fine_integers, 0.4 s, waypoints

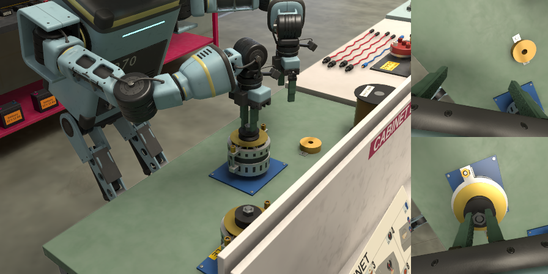R 544 12 157, -1 0 -100, 100 -9 -1, 21. L 502 271 153, 0 1 -100, 73 -68 -1, 110. Base. Camera 1194 -890 784, -58 64 -51, 76 65 -5
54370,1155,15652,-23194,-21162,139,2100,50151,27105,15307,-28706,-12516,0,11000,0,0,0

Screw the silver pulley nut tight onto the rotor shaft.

54473,1001,15860,-24179,-20022,138,0,50137,27075,15284,-28700,-12516,1,11000,3,-12,-4
